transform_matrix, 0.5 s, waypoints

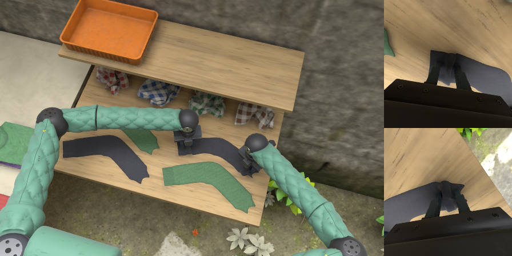R 728 -356 14, 0 0 -100, -51 -86 0, 33. L 756 -81 14, 0 0 -100, 39 -92 0, 34. Base. Camera -19 -317 1705, 45 13 -89, 28 -96 1
right matrix: 0.859 -0.512 0.001 0.728 -0.512 -0.859 0.003 -0.356 0.000 -0.003 -1.000 0.014; gripper: 0.033
left matrix: 0.921 0.389 0.003 0.756 0.389 -0.921 0.003 -0.081 0.004 -0.001 -1.000 0.014; gripper: 0.034
base: 0.000 0.000 0.000

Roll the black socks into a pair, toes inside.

right matrix: 0.859 -0.513 0.001 0.732 -0.513 -0.859 -0.002 -0.350 0.002 0.001 -1.000 0.011; gripper: 0.016
left matrix: 0.921 0.389 0.002 0.759 0.389 -0.921 0.000 -0.088 0.002 0.001 -1.000 0.012; gripper: 0.012
